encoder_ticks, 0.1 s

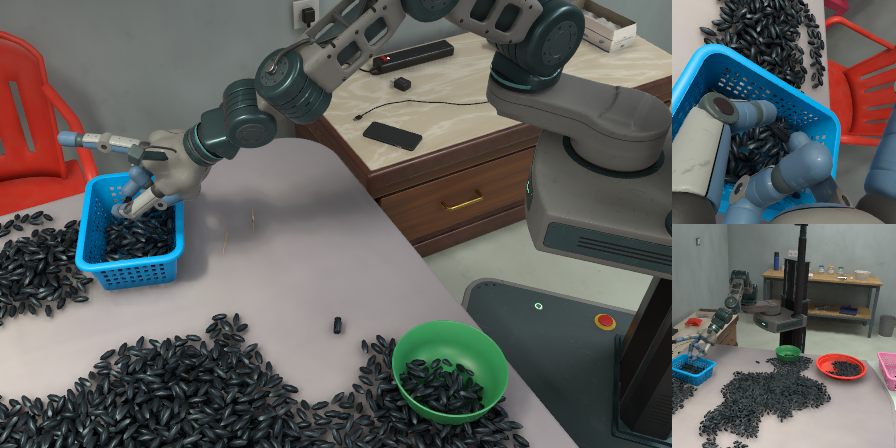R joints 13 -61 52 78 26 4 112, 754 339 822, 76 19 -62, 24 -97 0, 22, tips 0 -23 159, 124 0 138, 0 19 157, 24 0 99. Torso joints 494. Camera 207 971 1488, 23 -69 -68, -95 -32 0
2190,1355,2643,2934,2348,2089,3318,22,0,-23,159,124,0,138,0,19,157,24,0,99,494

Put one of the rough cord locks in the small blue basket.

2129,1430,2712,2845,2391,2112,3340,8,0,-19,158,124,0,138,0,14,155,24,0,99,494
